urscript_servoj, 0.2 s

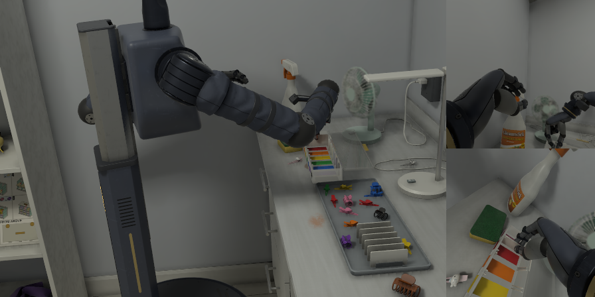R joints 56 4 -64 65 67 -58 -27, 563 123 50, 0 5 -100, 26 96 5, 1, tips 15 39 125, 23 55 125, 6 54 125, -10 43 55, -22 42 51. L joints -50 20 8 137 24 27 27, 354 242 231, 89 -43 -13, -32 -40 -86, 15, tips 15 -32 124, 21 -62 125, 4 -62 125, -13 -62 121, -28 -64 109. Torso joints 660. Base. Camera -164 -1438 753, 23 89 -39, 96 -28 -8
servoj([0.9754, 0.0645, -1.1172, 1.1422, 1.1750, -1.0074, -0.4674]) # right
rq_move(253) # right
set_thumb([0.015, 0.039, 0.125]) # right
set_index([0.023, 0.055, 0.125]) # right
set_middle([0.006, 0.054, 0.125]) # right
set_ring([-0.010, 0.043, 0.055]) # right
set_little([-0.022, 0.042, 0.051]) # right
servoj([-0.8721, 0.3456, 0.1371, 2.3937, 0.4261, 0.4753, 0.4680]) # left
rq_move(216) # left
set_thumb([0.015, -0.032, 0.124]) # left
set_index([0.021, -0.062, 0.125]) # left
set_middle([0.004, -0.062, 0.125]) # left
set_ring([-0.013, -0.062, 0.121]) # left
set_little([-0.028, -0.064, 0.109]) # left
set_torso([0.660])
set_base([0.000, 0.000, 0.0000])

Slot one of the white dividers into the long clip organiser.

servoj([0.9975, 0.0819, -1.1051, 1.1914, 1.1762, -1.0448, -0.4316]) # right
rq_move(237) # right
set_thumb([0.015, 0.035, 0.125]) # right
set_index([0.023, 0.058, 0.125]) # right
set_middle([0.006, 0.058, 0.125]) # right
set_ring([-0.010, 0.043, 0.056]) # right
set_little([-0.022, 0.041, 0.051]) # right
set_base([0.000, 0.000, -0.0003])
